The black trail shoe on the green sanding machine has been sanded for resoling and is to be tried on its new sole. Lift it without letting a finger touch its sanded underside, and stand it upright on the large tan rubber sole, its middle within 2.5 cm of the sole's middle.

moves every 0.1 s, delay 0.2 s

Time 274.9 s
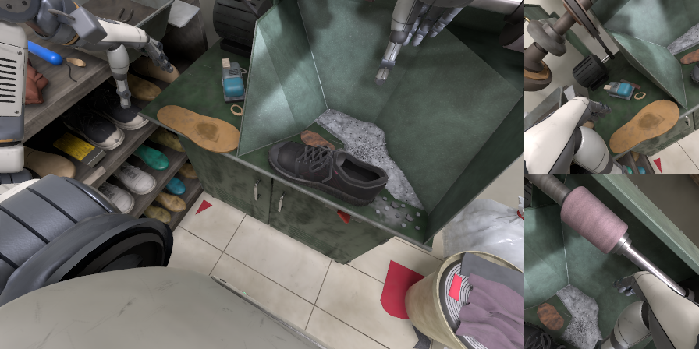C560 R549559340500600499548500587096t515488623i521606624m504606625r487607622l472604602e582530270 L441579351499600501452500412096t515512623i521394624m504394625r487393622l472396602e404577288

hold
R502494495 L507503499
R506485488 L519508497501500499500
R510479486 L532513494501501497500
R512478489500499500500 L542517492502501496500
R509485493499499500500 L547519491502501496500
R504493497 L549518490501501497500
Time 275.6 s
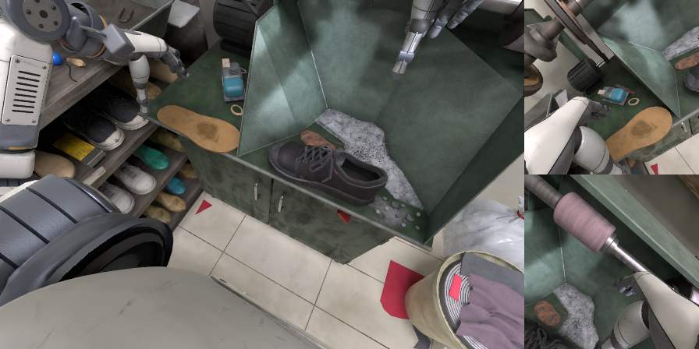C560 R552552336500600500548500588096t515488623i521606624m504606625r487607622l472604602e584527268 L451584350502600502451503413096t515512623i521394624m504394625r487393622l472396602e405578288

L550515489500501497500
L551513488500501496500
L551511486500501496500
L550510485500501496500e517501526
L549508485500501496500e531517527
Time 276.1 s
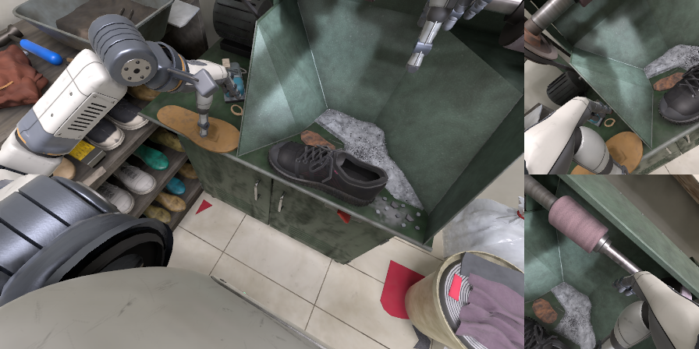C560 R554549335500600499548501588096t515488623i521606624m504606625r487607622l472604602e585525266 L479593343508600503450506414096t515512623i521394624m504394625r487393622l472396602e407577293

L552506485500501497500e544526528
L553504485500501499500e555526528
L553503486499501501500
L554503486499500503500
L553502487499499505500
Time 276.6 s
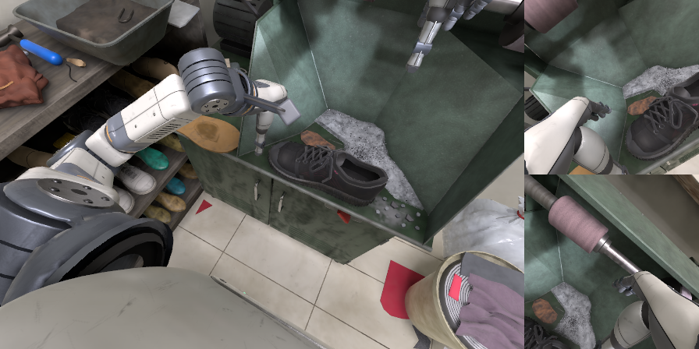C560 R554550335500600499548501588096t515488623i521606624m504606625r487607622l472604602e585525266 L506596335512599503449509414096t515512623i521394624m504394625r487393622l472396602e426585308

L548501487499499506500
L539501489499500506500
L530501492499500504500
L522501495499500503500
L513501497
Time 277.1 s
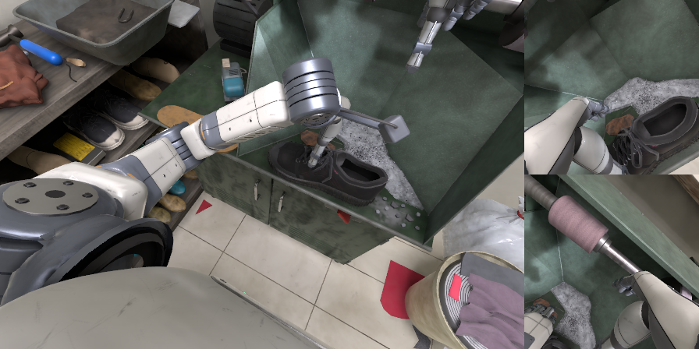C560 R554550335500600499548501588096t515488623i521606624m504606625r487607622l472604602e585525266 L530597329502600501450502413096t515512623i521394624m504394625r487393622l472396602e460588316

L505500498499500500500
hold
hold
L500502500
L499509500
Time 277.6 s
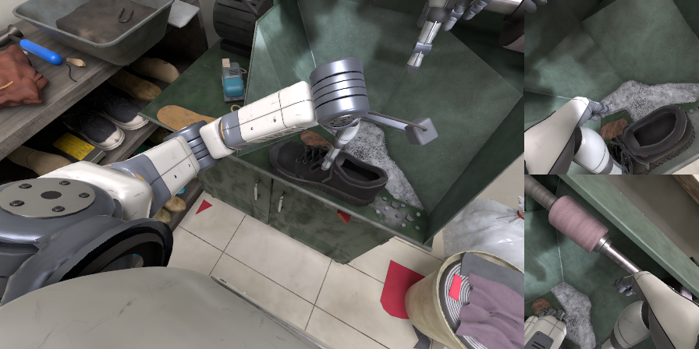C560 R554550335500600499548501588096t515488623i521606624m504606625r487607622l472604602e585525266 L535597328500600500451500413096t515512623i521394624m504394625r487393622l472396602e467587316

L497519500
L497528499
L498534499
L499531499501499500500
L499523500
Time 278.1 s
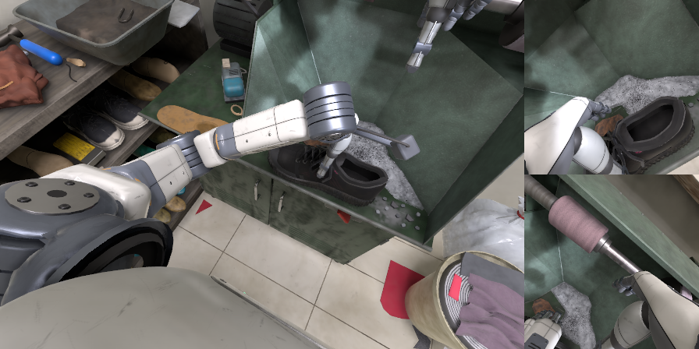C560 R554550335500600499548501588096t515488623i521606624m504606625r487607622l472604602e585525266 L534606328500600500450500413096t515512623i521394624m504394625r487393622l472396602e463591314

L500516500500500500500
L500511500
hold
hold
L500500500
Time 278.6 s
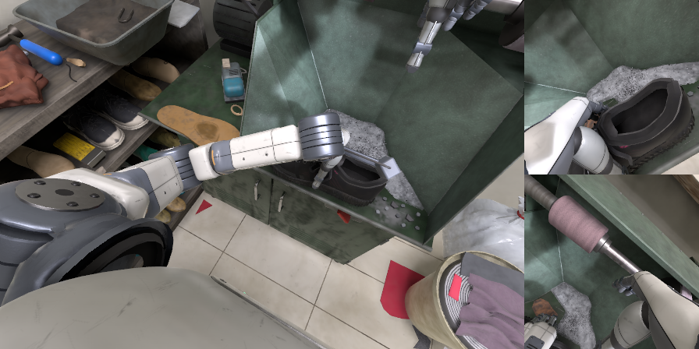C560 R554550335500600499548501588096t515488623i521606624m504606625r487607622l472604602e585525266 L534616328500600500451500413096t515512623i521394624m504394625r487393622l472396602e459595310

hold
Lt500496501i500505501m500505500r500505500l500503502
hold
Lt500496501i500507501m500505500r500505500l500503502
Lt500494500i500505500m500505500r500505500l500504502
Lt500494500i500505500m500505500r500505500
Lt500495500i500504500m500505500r500505500l500503501
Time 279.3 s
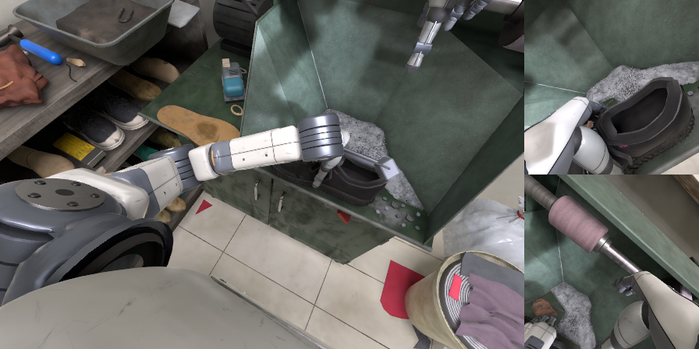C560 R554550335500600499548501588096t515488623i521606624m504606625r487607622l472604602e585525266 L534616328500600500451500413092t515507624i521402626m504399625r488399622l472399604e459595310

Lt500495500i500505500m500505500r500505500
Lt500494500i500504500m500505500r500505500
Lt500495500i500504500m500505500r500505500l501510503
Lt500499500i500504500m500505500r500505500l501515503
Li500504500m500505500r500505500
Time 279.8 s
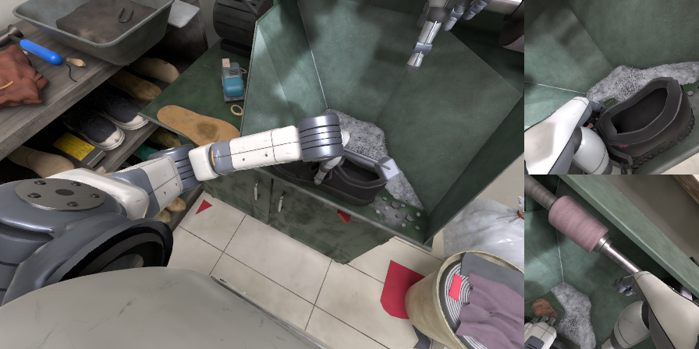C560 R554550335500600499548501588096t515488623i521606624m504606625r487607622l472604602e585525266 L534616328500600500451500413075t515498624i521409625m504408625r488408622l472404606e459595310

Li500504500m500505500r500505500l500508501
Li500505500m500505500r500501500l500507500
Li500505500m499500500r500499500
Li500505500m500499500l500501500
Lt499497500i501500500m500501500r500501500l500497500
Lt500481500i500508499m500506499r500502500
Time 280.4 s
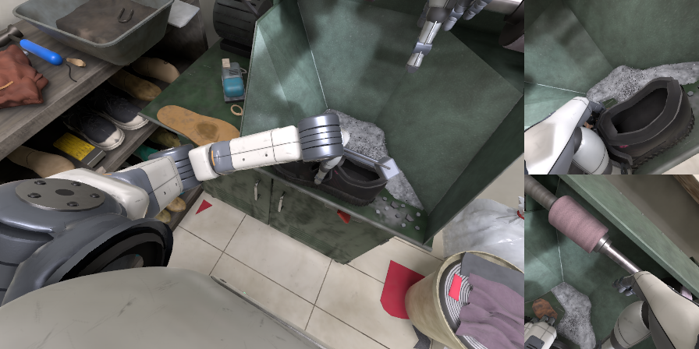C560 R554550335500600499548501588096t515488623i521606624m504606625r487607622l472604602e585525266 L534616328500600500451500413069t516499624i521417626m504414625r488412622l472422609e459595310

Lt501464497i499517498m500510499r500504500
Lt503453491i499524496m500513498r500506500
L500497500r500507500
L500493500t503456490i499526495m501516497r500507500l500504501
L500485501t502459490i499527495r501508499
L499477501e506491509
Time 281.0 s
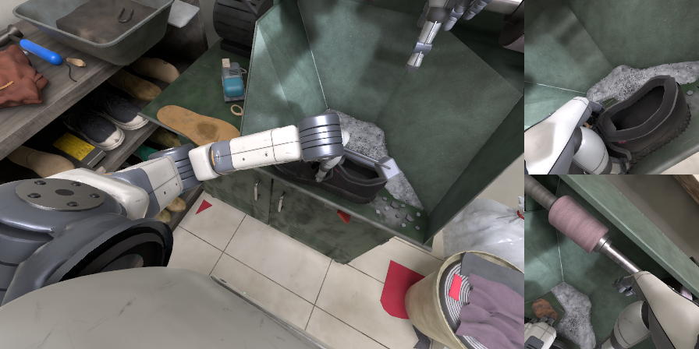C560 R554550335500600499548501588096t515488623i521606624m504606625r487607622l472604602e585525266 L534616328500600500451500413059t516490625i521418625m504415625r487414622l473419609e459595310

L498466502r501507499e509487513
L496460503
L495464503
L495472503e505485512
L497484502e501488509
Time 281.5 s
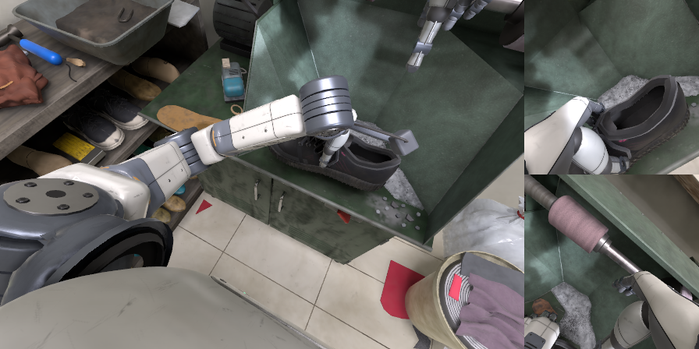C560 R554549335500600499548501588096t515488623i521606624m504606625r487607622l472604602e585525266 L533600328500600500451500413055t517490625i520421625m504418625r488417621l473423610e463590315

L498494501
hold
R500500500 Lt500460490i500524495r500507500
L498499500
L488497501e486493506
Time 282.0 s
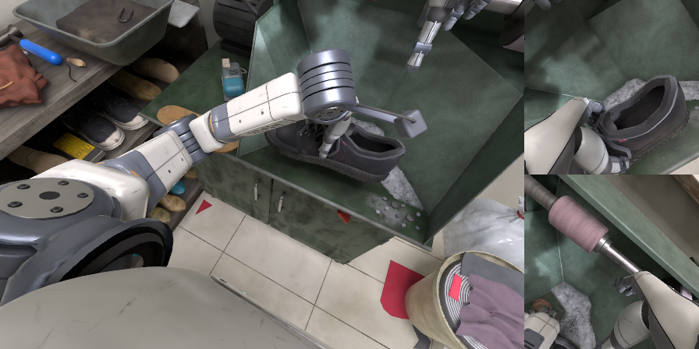C560 R554550335500600499548501588096t515488623i521606624m504606625r487607622l472604602e585525266 L531595329500600500451500413055t517490625i521421625m504418625r488417621l473423610e464585318

L475494501e470485511
L462492503e453477512
L454492504500501501500e442470508
L450493507499501502500e437468500
L449494510499500503500
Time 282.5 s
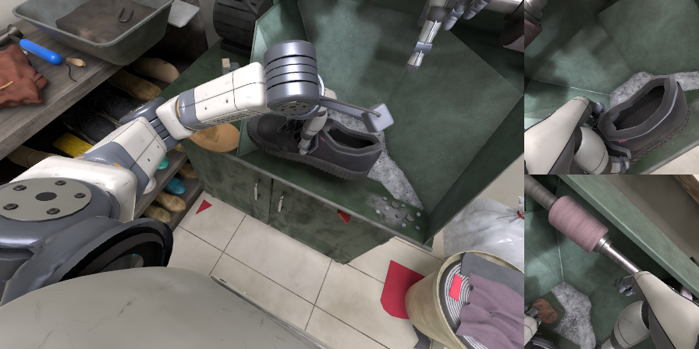C560 R554549335500600499548501588096t515488623i521606624m504606625r487607622l472604602e585525266 L519593330500600500451501413055t516490625i521421625m504418625r488417622l473423610e452580322

L450497513499499503500
L451499516499500504500
L452501520498500504500
L452503523497500504500
L454505525497501503500
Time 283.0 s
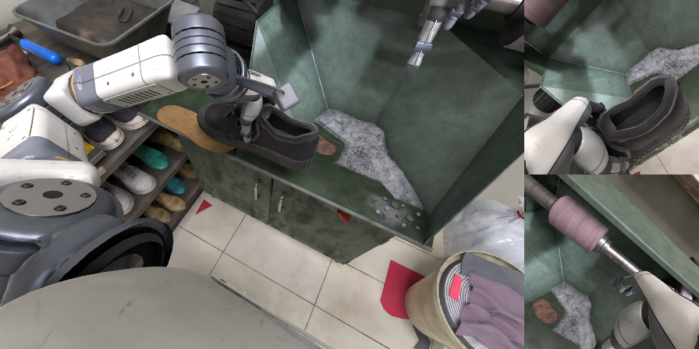C560 R554549335500600499548501588096t515488623i521606624m504606625r487607622l472604602e585525266 L492591336495600498450496413055t516490625i521421625m504418625r488417622l473423610e420565315

L455506527498502502500
L456508527499501501500
L457511527499501500500
L459513529501500498500
L462516530503499496500
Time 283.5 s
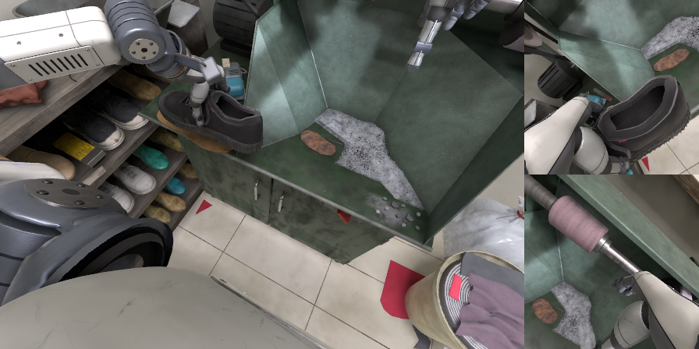C560 R554549335500600499548501588096t515488623i521606624m504606625r487607622l472604602e585525266 L467595350491599493449489415055t516490625i521421625m504418625r488417622l473423610e401542299

L472520527505498496500
L483524523505498496500
L494524516504499496500
L500521509
L502516504
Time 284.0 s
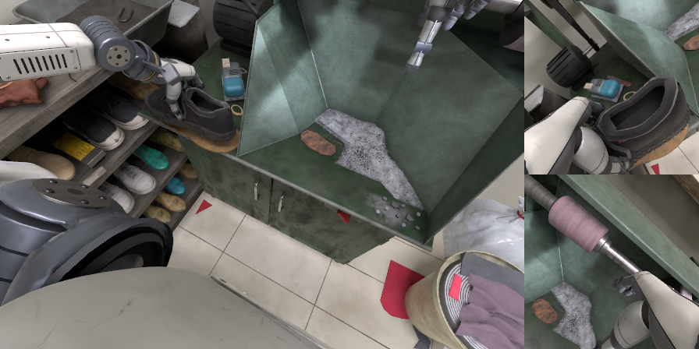C560 R554549335500600499548501588096t515488623i521606624m504606625r487607622l472604602e585525266 L452607364498600498450497414055t516490625i521421625m504418625r488417622l473423610e400536295

L503512502501500500500
L502508501
L501505500
L501502500
hold
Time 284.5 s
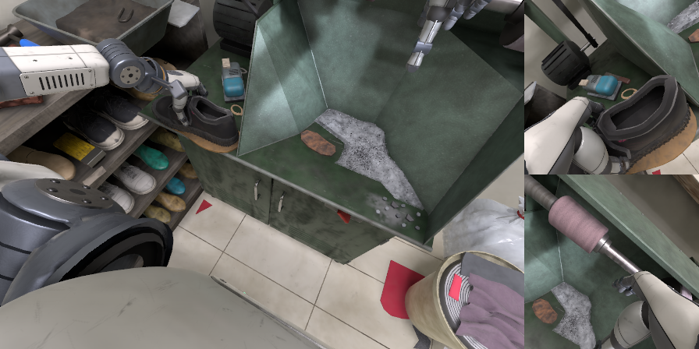C560 R554549335500600499548501588096t515488623i521606624m504606625r487607622l472604602e585525266 L453614366500600500450500414055t516490625i521421625m504418625r488417622l473423610e401541298

hold
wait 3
Lt499460490m500512498r501507499
Le498503499
hold
L500502500t499469494i499518497m501509498r500505499
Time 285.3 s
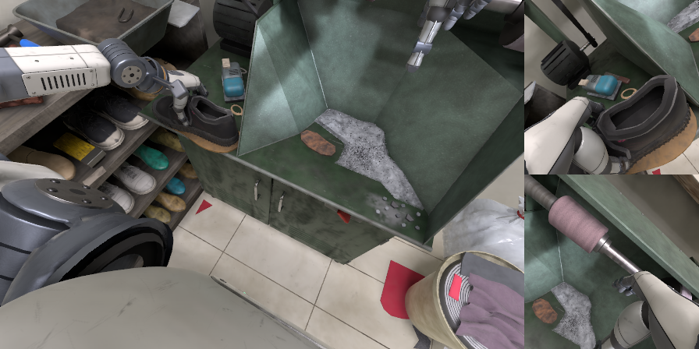C560 R554549335500600499548501588096t515488623i521606624m504606625r487607622l472604602e585525266 L453614366499600500450499413055t516490625i521421625m504418625r488417622l472423610e401542298

Lt500489499i500506499m500503499r500502500
L500502500t500501500i500499500m500499500r500499500l500499500
Lt500503500i500497500m500497500r500497500l500496500
Lt500504500i500495500m500495500r500495500l500494500
Lt500513499i500484500m500483500r500484500l500486498
Lt500523497i500478499m500478500r500483500l500480494
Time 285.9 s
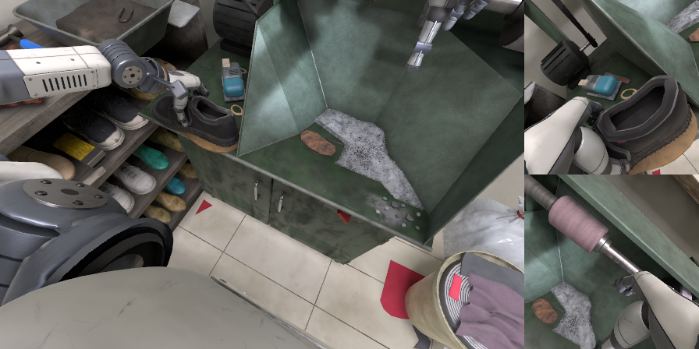C560 R554549335500600499548501588096t515488623i521606624m504606625r487607622l472604602e585525266 L454614367499600500450500413062t516494625i521418625m504416625r488415622l472421610e401543298

Lt500516498i500484499m500484500
Lt500506499i500492498r500492500l500490495
Lr500496500l500495497
hold
L501499501t499499500l500498499
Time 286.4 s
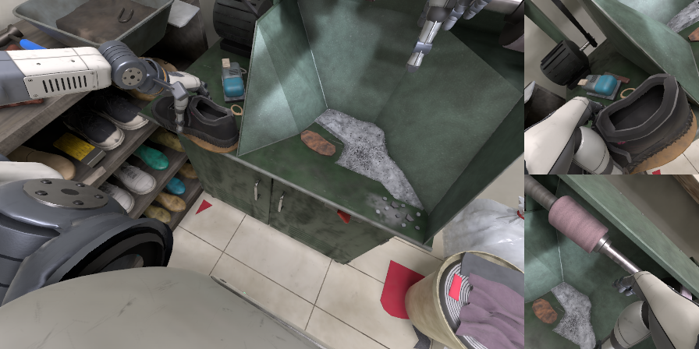C560 R554549335500600499548501588096t515488623i521606624m504606625r487607622l472604602e585525266 L454615366499600500450500414096t516514622i521395625m504394626r488395622l472399604e401543298

hold
hold
L500500501
L501499502
L501498502
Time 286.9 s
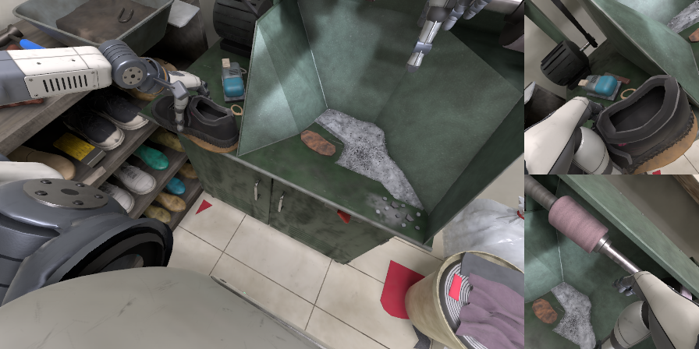C560 R554549335500600499548501588096t515488623i521606624m504606625r487607622l472604602e585525266 L454615367499600500450500414096t515512623i521398625m504393626r488393622l472395602e401543298

L501495501
L500490500
L500482500e497496495
L499474499e496496494
L499465498
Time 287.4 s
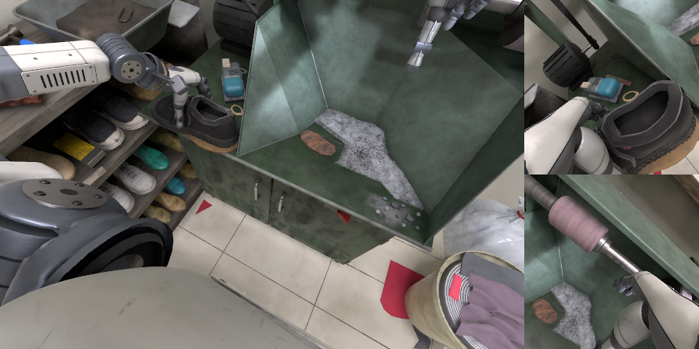C560 R554549335500600499548501588096t515488623i521606624m504606625r487607622l472604602e585525266 L454611367499600500450500413096t515512623i521398625m504393626r488393622l472395602e401543298

L497458496
L494458490
L491460484
L489469481
L489480482
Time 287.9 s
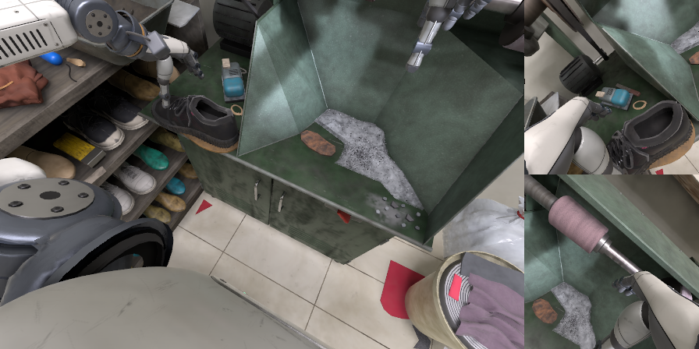C560 R554549335500600499548501588096t515488623i521606624m504606625r487607622l472604602e585525266 L452591364499600500450500413096t515512623i521398625m504393626r488393622l472395602e398538292

L493490489
hold
hold
hold
hold
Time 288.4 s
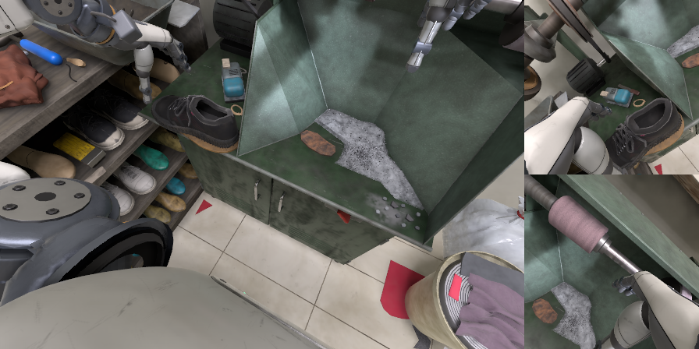C560 R554549335500600499548501588096t515488623i521606624m504606625r487607622l472604602e585525266 L448584358500600500450500413096t515512623i521398625m504393626r488393622l472395602e396531283

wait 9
Li500497499
hold
hold
hold
hold
hold
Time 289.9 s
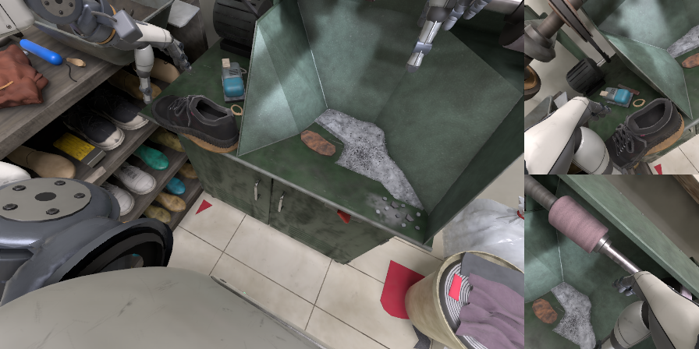C560 R554549335500600499548501588096t515488623i521606624m504606625r487607622l472604602e585525266 L448584358500600500450500413096t515512623i521396625m504393626r488393622l472395602e396531284

hold
hold
hold
hold
hold
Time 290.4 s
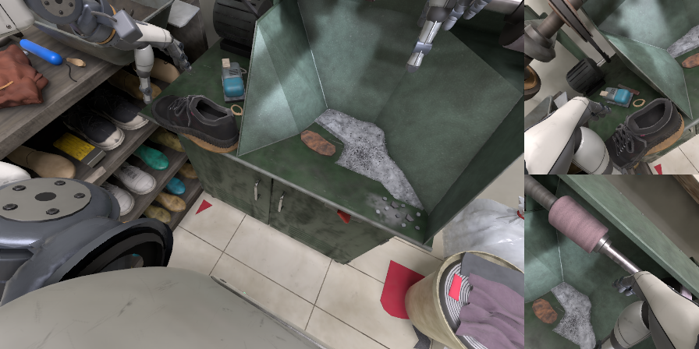C560 R554549335500600499548501588096t515488623i521606624m504606625r487607622l472604602e585525266 L448584358500600500450500413096t515512623i521396625m504393626r488393622l472395602e396531284

done
